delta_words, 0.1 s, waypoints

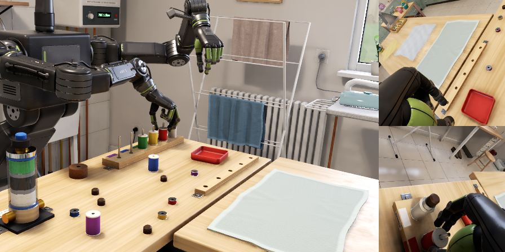R -66 406 1452, 0 100 0, 99 0 15, 29, tips 15 24 124, 24 68 125, 6 69 125, -10 43 55, -22 42 51. L 60 194 1422, 0 100 0, -50 0 87, 8, tips 15 -30 125, 16 -64 126, 6 -43 74, -10 -40 66, -21 -39 59. Base. Camera 476, 2 26 96, 100 -6 0

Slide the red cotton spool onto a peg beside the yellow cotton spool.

R up 19 near 1 tipaway 0 open 22t500489500i500511500m500511500r500497505l500498504 L right 0 tipaway 0 open 1t500500500i499499499m500500500r500500499l500500499 B500499500
